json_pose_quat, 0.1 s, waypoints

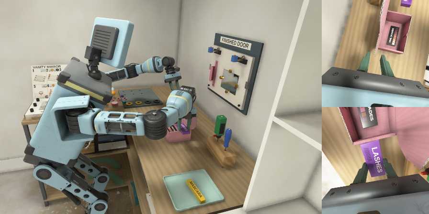R 588 -150 953, 0 -1 -100, 99 10 -1, 44. L 630 187 1042, 20 -46 -87, -98 -14 -15, 29. Base. Camera 236 -1100 1549, 20 88 -43, 98 -20 4
{"right": {"position": [0.588, -0.150, 0.953], "rotation": [0.001, 0.669, 0.743, -0.005], "gripper": 0.044}, "left": {"position": [0.630, 0.187, 1.042], "rotation": [0.107, 0.716, -0.649, 0.233], "gripper": 0.029}, "base": [0.000, 0.000, 0.000]}

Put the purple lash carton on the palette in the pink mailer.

{"right": {"position": [0.579, -0.058, 0.947], "rotation": [-0.002, 0.644, 0.765, -0.004], "gripper": 0.041}, "left": {"position": [0.630, 0.187, 1.040], "rotation": [0.107, 0.717, -0.648, 0.234]}}
